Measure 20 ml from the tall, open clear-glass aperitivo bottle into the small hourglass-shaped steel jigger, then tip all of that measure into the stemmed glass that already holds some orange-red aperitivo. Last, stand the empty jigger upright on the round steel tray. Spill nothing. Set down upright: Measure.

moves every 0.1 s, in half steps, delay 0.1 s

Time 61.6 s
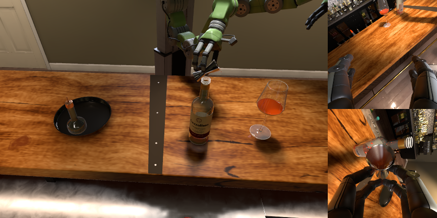C544 R531631439463563432453424455013t519484646i518514646m482505643r482494643e536654520 L687631531462560429427528563126t518574647i518426647m482426647r482574647e650630605

R395528529489528478500
R395528522489528478500
R396528516489530478500
R396528513487530476500
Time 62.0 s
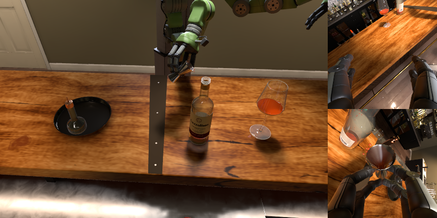C544 R509637444461564434433431472013t519484646i518514646m482505643r482494643e523661525 L687631531462560429427528563126t518574647i518426647m482426647r482574647e650630605

R397530508487528476500
R397530504487526476500
R397530504487528476500
R398530502487528476500
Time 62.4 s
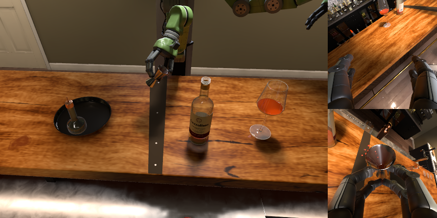C544 R488643445459565436419442493013t519484646i518514646m482505643r482494643e512665529 L687631531462560429427528563126t518574647i518426647m482426647r482574647e650630605

R398530502487528476500
R398528502487526476500
R397528504487526476500
R397528504487528476500
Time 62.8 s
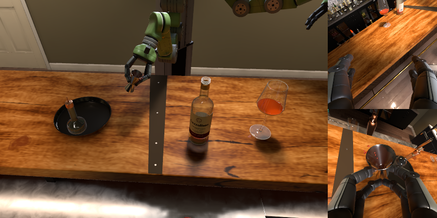C544 R466650445459567438410458515013t519484646i518514646m482505643r482494643e503668531 L687631531462560429427528563126t518574647i518426647m482426647r482574647e650630605

R398528502487528476500
R398528502486528478500
R398530502486528478500
R400530503486526478500
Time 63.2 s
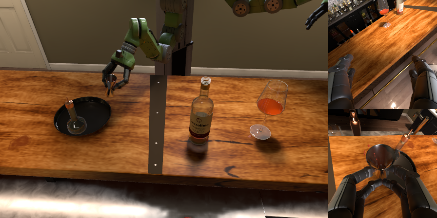C544 R445657446458569441410476536013t519484646i518514646m482505643r482494643e494668532 L687631531462560429427528563126t518574647i518426647m482426647r482574647e650630605

R400530503487526476500
R403532503488526479500
R421550501490522483500
R444568503492516487500
